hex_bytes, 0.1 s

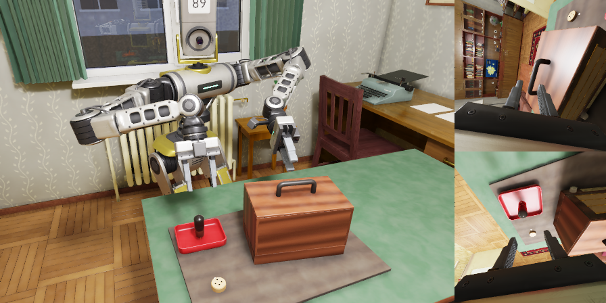R -68 457 715, 13 91 -40, 95 0 31, 55. L 170 408 746, 14 42 -90, -6 91 41, 30. Base. Camera 641, 0 45 89, 100 0 0

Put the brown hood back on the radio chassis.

8008008008008008008087FE7E77B6800800800B91800800800
